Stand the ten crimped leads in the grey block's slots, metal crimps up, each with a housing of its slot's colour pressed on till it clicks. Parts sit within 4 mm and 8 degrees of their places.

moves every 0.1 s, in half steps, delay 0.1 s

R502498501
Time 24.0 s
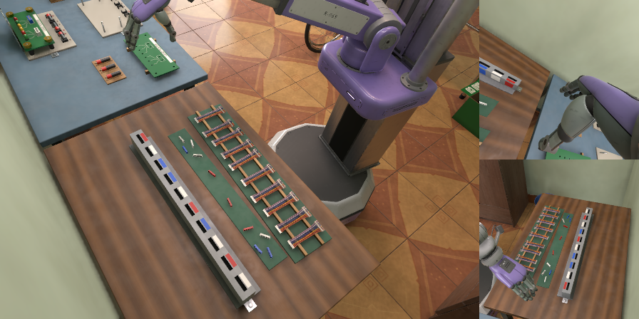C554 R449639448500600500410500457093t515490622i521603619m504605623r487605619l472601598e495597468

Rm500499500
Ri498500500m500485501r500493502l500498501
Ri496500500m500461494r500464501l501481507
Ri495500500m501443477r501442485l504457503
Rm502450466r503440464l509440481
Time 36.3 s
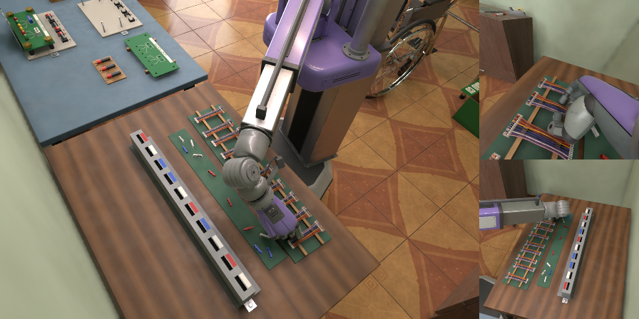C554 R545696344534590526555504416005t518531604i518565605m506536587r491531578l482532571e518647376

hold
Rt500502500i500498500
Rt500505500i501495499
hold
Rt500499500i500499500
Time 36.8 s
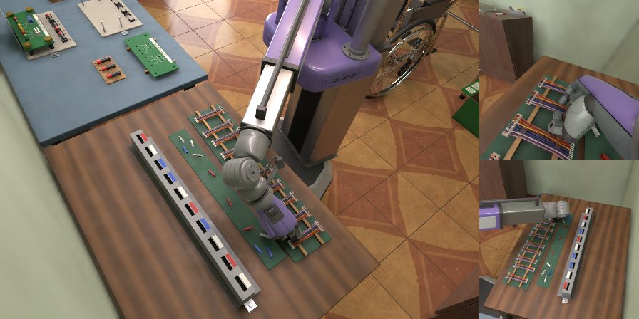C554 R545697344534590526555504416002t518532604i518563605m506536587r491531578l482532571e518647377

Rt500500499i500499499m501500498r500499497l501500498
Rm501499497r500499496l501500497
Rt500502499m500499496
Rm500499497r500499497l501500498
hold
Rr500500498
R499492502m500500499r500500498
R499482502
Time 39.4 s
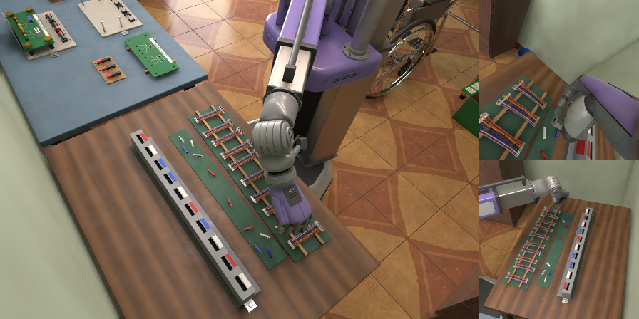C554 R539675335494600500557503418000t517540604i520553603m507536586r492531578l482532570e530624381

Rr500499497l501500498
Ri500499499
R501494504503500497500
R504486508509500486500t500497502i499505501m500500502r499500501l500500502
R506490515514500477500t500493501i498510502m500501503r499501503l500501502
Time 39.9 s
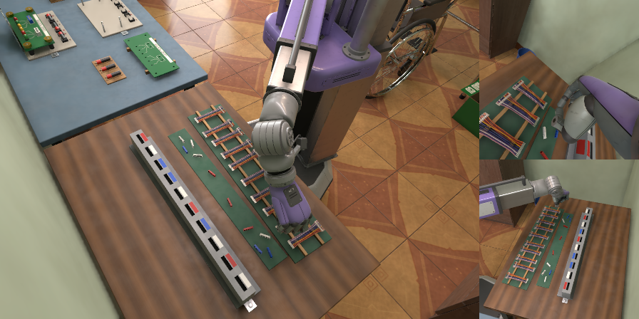C554 R540675335494600500557504418000t517540603i520552602m507535582r492530574l483532566e530623381

R511510523516502470500t500491501i498512502l500501502
R516534528519502468500i499508502m499501503r500501502l500501502
R517552531520502466500
R514558528516500470500t501499499
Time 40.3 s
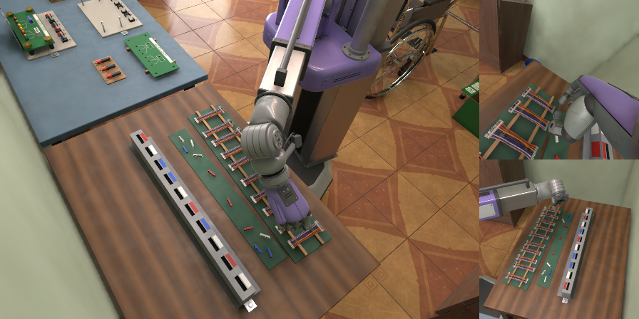C554 R542677339512599511557502418003t517531605i518564604m506536585r491531577l482532568e525626379

R509558522515500473500t500500499l500500501
R508550515513500479500
R503540509510502482500
R501526504506502487500l500500501
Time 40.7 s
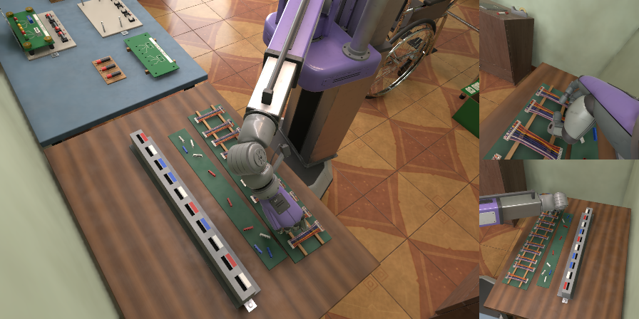C554 R545688344529593521557501418004t518531604i518565605m506536587r491531578l482532570e520639378

hold
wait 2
R499498502500500500500
Rl501500501
hold
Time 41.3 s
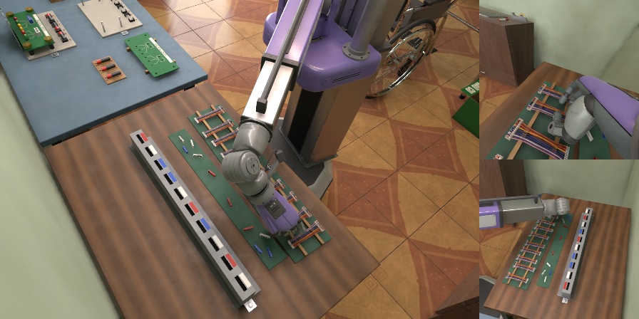C554 R546691344535591523556500417004t517531604i518565605m506536587r491531578l481532570e518643377

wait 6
R501512503
R501524503
R501528503
R499520502
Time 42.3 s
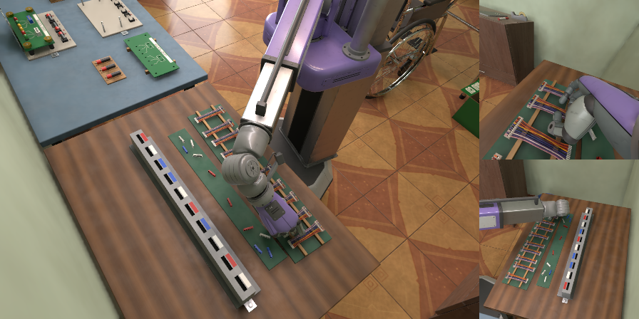C554 R546694344535591524556500417004t517531604i518565605m506536587r491531578l482532571e518645377

R499510502
R499506502
hold
Rt500503500i500496499
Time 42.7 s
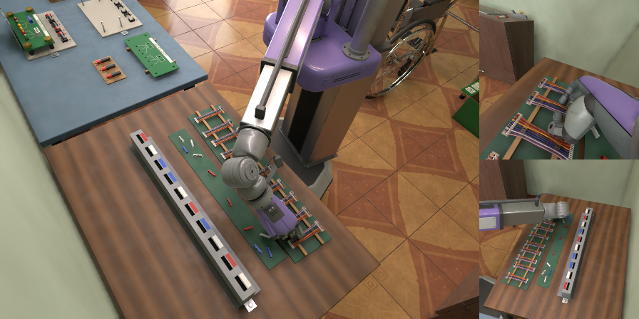C554 R546697344535591524556500417004t517531604i518565605m506536587r491531578l482532571e518648377

Rt500505500i500495499
hold
Rt500500499i500499499m500500499r500500499l500500499
Rm501499497r500499497l501500498
Rm501499496r500499496l501500497
Rt500502500r500499496
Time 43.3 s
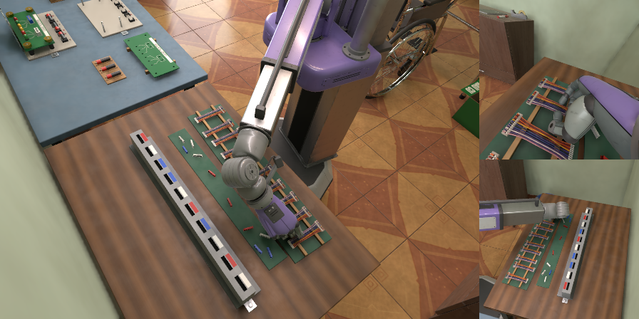C554 R546697344535591524556500417002t517532604i518562604m506535585r492531577l482532569e518648377

Rt500502500i500499500m500499498l501500498
Rr500500498
R500496500
R500488500m500500499r500500498
R500476500i500498499
R498458499492500510500
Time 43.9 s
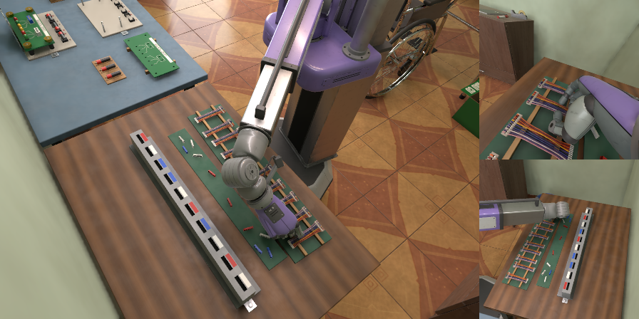C554 R546697344535591524556500417001t517533604i518562605m507534582r492531574l482532566e518647377

R497444495487498521500
R495438490480498529500t500501499
R492438485478496533500
R488442479476496534500
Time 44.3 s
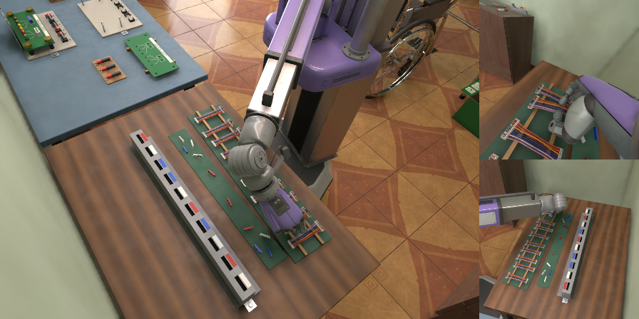C554 R545689343527595519557500418000t517533604i518562604m507535581r492531573l482532566e522637379

R485446474476496534500
R480452470476498534500
R479456468476498534500
R476460465476498534500t500501500
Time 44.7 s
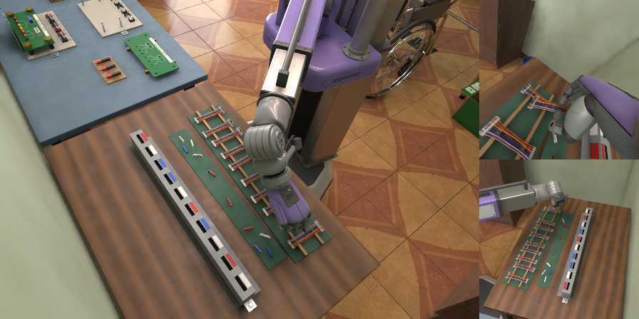C554 R541677337502600502558501419000t518534604i518562604m507535581r492531573l482532566e528626381

R473464461476496534500
R472470459476496534500
R470474456474496533500
R468476456474498533500
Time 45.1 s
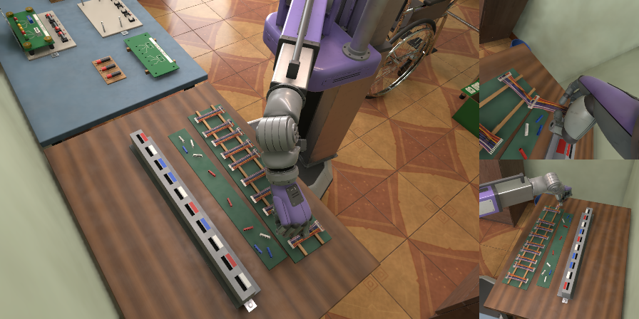C554 R535671329479597486560502420000t517534604i518562604m507535581r492531573l482532566e532621381

R467480455474498533500
R465486454474498533500
R463492454474498533500
R464496456475496532500
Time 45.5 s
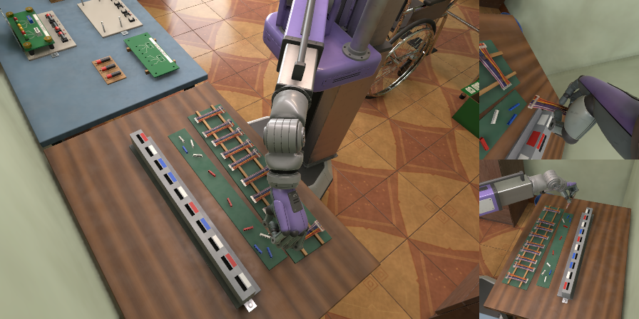C554 R528667319459586470561502421000t517534604i518562604m507535581r492531573l482532566e534621379

R463500458475496532500
R463504460474498533500
R462506462472498533500
R465512467473498531500
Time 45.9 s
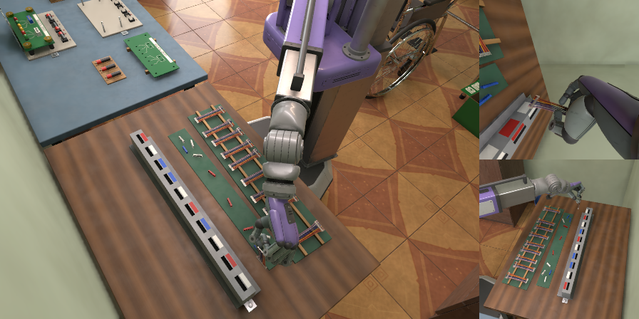C554 R520666310443570456562502422000t517534604i518562604m507535581r492531573l482532566e535627377

R465514472475498530500
R472514478479498525500
R478510484483498520500
R487506494490498511500
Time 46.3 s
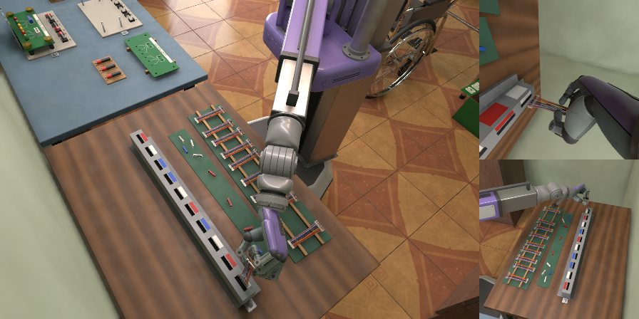C554 R513668303432550446563501422000t517534604i518562604m507535581r492531573l482532566e534636375

R494502498
R499500502499500502500
hold
hold
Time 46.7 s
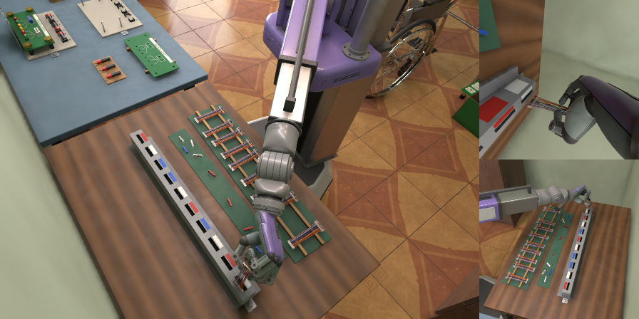C554 R512668302430544443563501423000t517534604i518562604m507535581r492531573l482532566e533639375

hold
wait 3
R499498502507504492500
R499500502514508484500
R498500499520512477500
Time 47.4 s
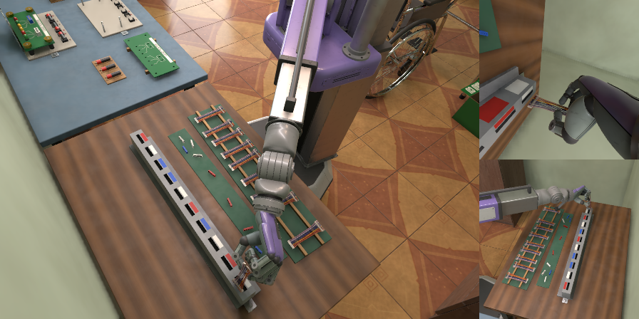C554 R512669302430544444563501423000t517534604i518562604m507535581r492531573l482532566e533639375

R498502499520512479500
R499504502513508485500
R501510503
R501510503
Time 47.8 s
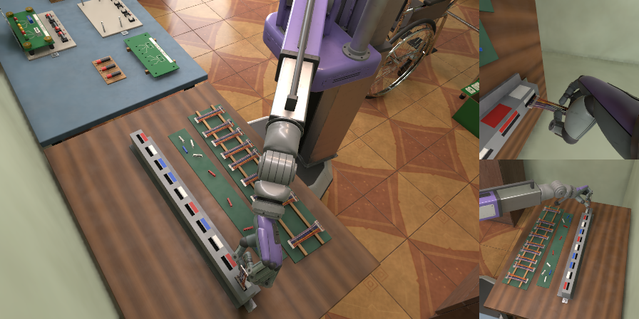C554 R512670302434560455558503418000t517534604i518562604m507535581r492531573l482532566e532634371

R499508502
hold
hold
hold
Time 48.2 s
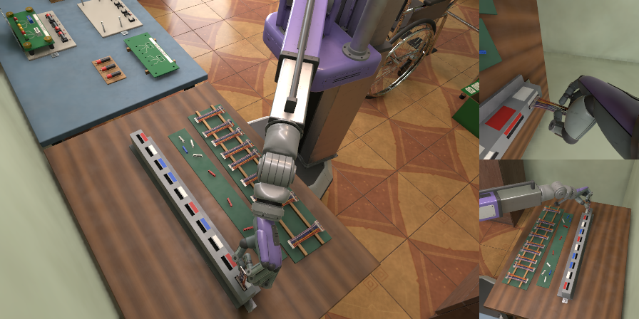C554 R512672302434561456557503418000t517534604i518562604m507535581r492531573l482532566e532635370

R499508502
R499520502
R501532503
R501534503497500501500
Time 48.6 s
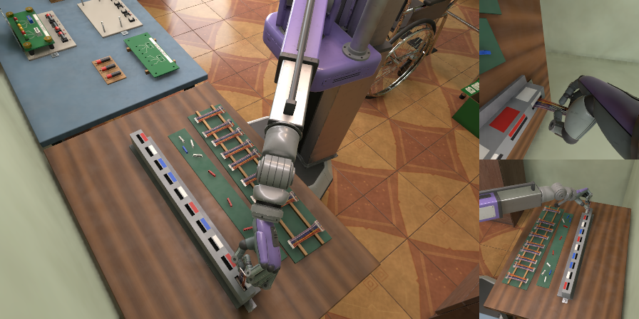C554 R512675302434561456557503418000t517534604i518562604m507535581r492531573l482532566e532637370

R501532503i500498500
R501528503499500504500t500502499
R501518503
R501510503499500502500t500501499
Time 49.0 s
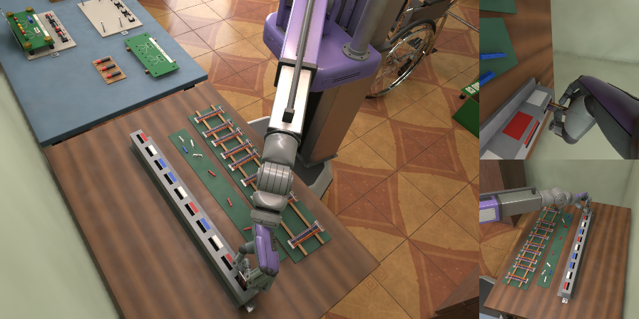C554 R512681302433559455557503418000t518534604i518562605m507535581r492531573l482532566e533643371

Ri500499500r500500499
Rt500499500i500501500r500500501
Rr499500500
Rt500498500i500501500r500500499
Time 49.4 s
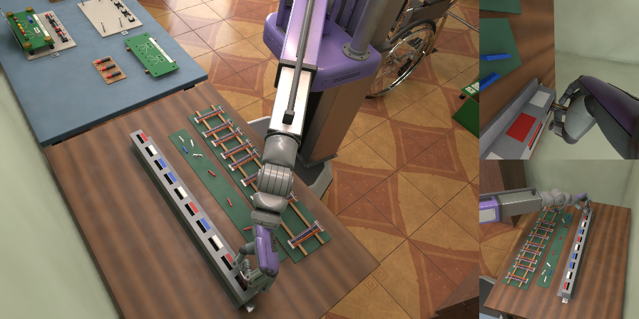C554 R512682302433559455557503418000t517533604i518562605m507535581r492531574l482532566e533644371

Rt500496500i499504500m500501503r500500501l500500502
Rt500494501i499506500r500501503
Rt500496500m500501503l500501502
Rm499501503r500500502l500501502
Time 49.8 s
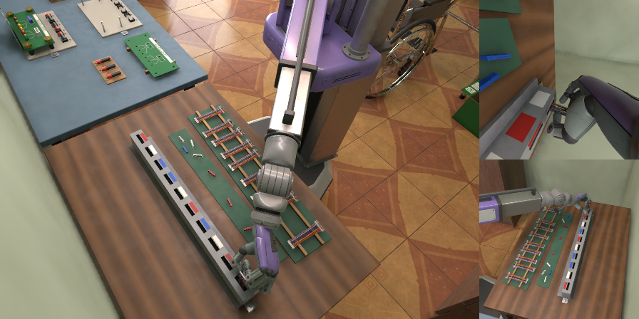C554 R512682302433559455557503418006t518529604i518566605m507535584r492531575l482532567e533644371

Rl500501502
Rr500500501
hold
Rl500500501
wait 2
R509496509l500500501
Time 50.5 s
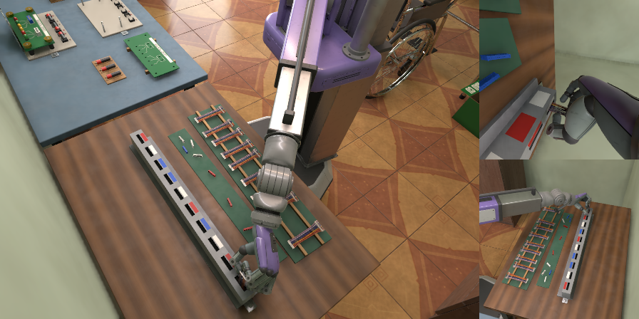C554 R512682302433559455557503418010t518527604i517569605m506536586r492531578l482533570e533644371

R517492518t500499500
R521490530502498494500
R513488542506498489500
R499490561512496483500
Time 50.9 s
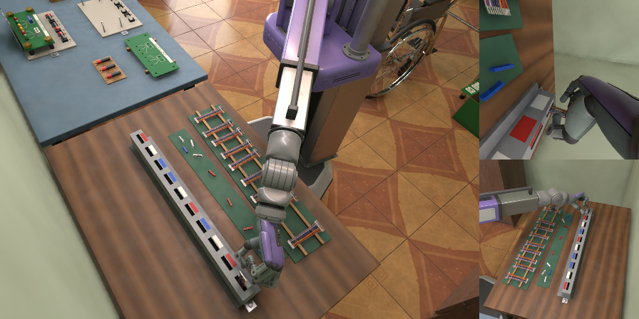C554 R515681306434560455558503419011t518527604i517569605m506536586r492531578l482532570e535643374

R485492577515496480500
R471494592516496478500
R464496602513496479500
R457498610513496479500
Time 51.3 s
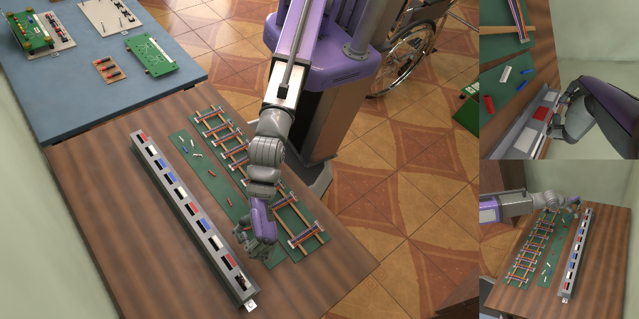C554 R512680321444572460560502420011t518526604i517569605m506536586r492531578l482532570e530638384

R452500611513496479500
R449502609515496482500
R447504607514496484500
R445506608512498483500
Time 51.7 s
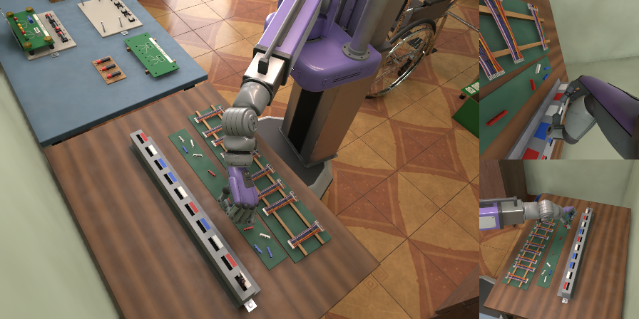C554 R504681342455582464563501422011t518526604i517569605m506536586r492531578l482532570e518635401

R445506608512498483500
R443506607512498483500
R444506606513498485500
R443508607514498484500
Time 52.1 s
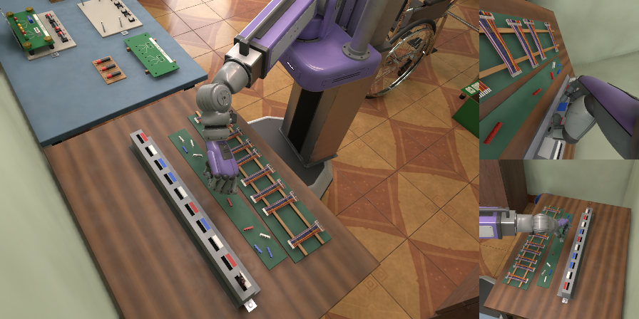C554 R494683362465589469565499424011t518526604i517569605m506536586r492531578l482532570e507634416

R441510607514498484500
R441512607514498484500
R442512605514498484500
R442512603515498482500
